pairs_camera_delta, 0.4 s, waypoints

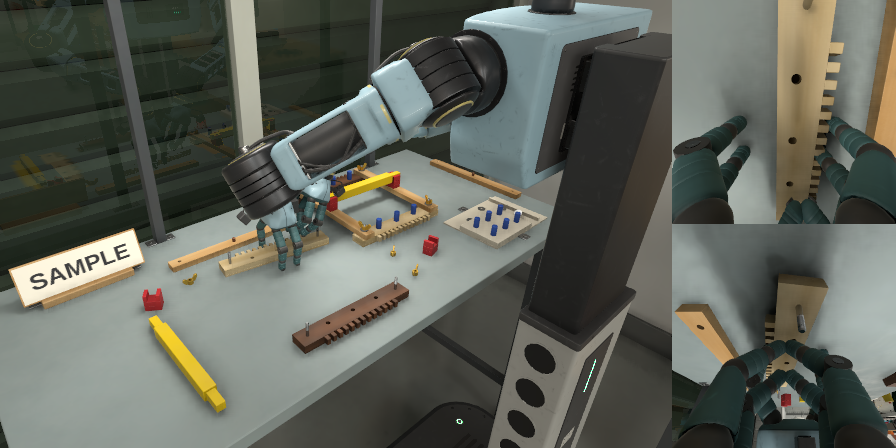R -90 9 1151, -40 90 17, 63 40 -67, 0, tips 19 -5 131, 19 8 131, -19 8 131, -19 -4 132. L -128 64 1128, -1 87 50, -54 -42 73, 82, tips 19 51 131, 19 -47 131, -19 -46 131, -19 41 131. Base. Camera 641, 1 -86 -50

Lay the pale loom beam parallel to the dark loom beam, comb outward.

R: position x=+0 y=+15 z=+7 thumb thumb_x=+0 thumb_y=+4 thumb_z=-2 index index_x=+0 index_y=-6 index_z=-2 middle middle_x=+0 middle_y=-5 middle_z=-2 ring ring_x=+0 ring_y=+6 ring_z=-2 | L: position x=+0 y=+0 z=+0 rotation rx=+0.1 ry=+0.0 rz=+0.0 grip=-1 thumb thumb_x=+0 thumb_y=-1 thumb_z=+0 index index_x=+0 index_y=+0 index_z=+0 middle middle_x=+0 middle_y=+0 middle_z=+0 ring ring_x=+0 ring_y=+2 ring_z=+0
